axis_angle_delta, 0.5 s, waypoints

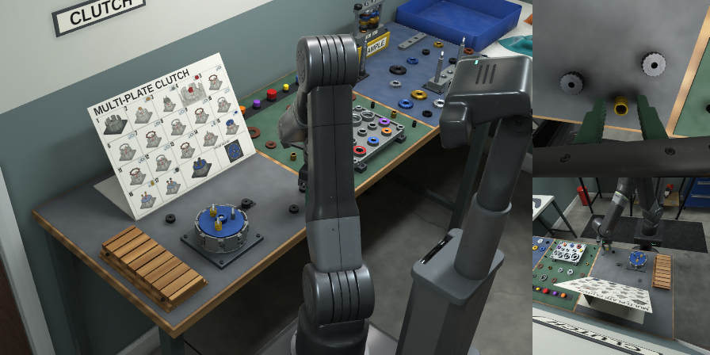R 367 -307 883, 0 0 -100, 27 -96 0, 36. Base. Camera -395 713 1945, 53 -58 -62, -73 -69 2

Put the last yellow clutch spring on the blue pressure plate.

position: 0.0 0.0 -0.1; rotation: -0.28 -0.53 0.80 0.5; gripper: 0.0
base: 0.0 0.0 0.0
